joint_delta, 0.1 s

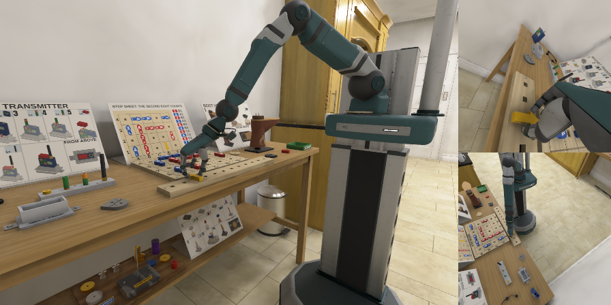R joints 38 49 100 -7 -11, 546 -364 18, -6 -10 -99, 87 -49 0, 15, tips 15 26 124, 16 69 125, 6 43 74. Torso joints 672. Base. Camera 1004 224 250, -72 -67 -21, -68 73 1

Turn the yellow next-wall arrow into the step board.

R500503500496500496t500503500i500497500m500500500 B500500500
